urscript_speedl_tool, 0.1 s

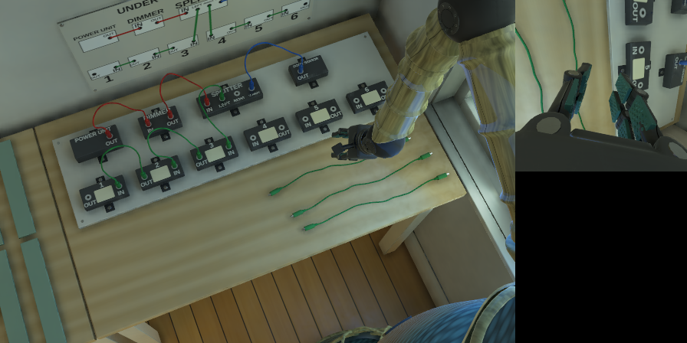R 227 1474 629, -28 91 32, 3 -32 95, 40. Camera 1571, 0 94 35, 100 0 0

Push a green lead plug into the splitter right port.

speedl(in_tool([-0.275, 0.027, -0.015, 0.71, -0.46, -0.70]), a=5)
rq_move(161)
